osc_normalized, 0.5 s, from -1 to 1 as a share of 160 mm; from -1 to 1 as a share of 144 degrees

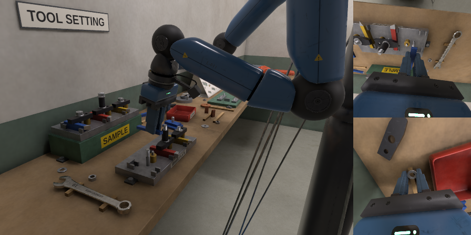R 608 -299 23, 0 0 -100, -100 0 0, 25. L 353 227 144, 21 -3 -98, 10 99 -1, 13. Base. Camera 46 718 375, 41 -85 -33, -90 -44 3

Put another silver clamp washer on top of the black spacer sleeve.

[0.000, 0.000, 0.000, 0.000, 0.000, 0.000, 0.61, -0.036, 0.166, -0.420, 0.000, -0.002, 0.030, 0.83, 0.000, 0.000, 0.000]
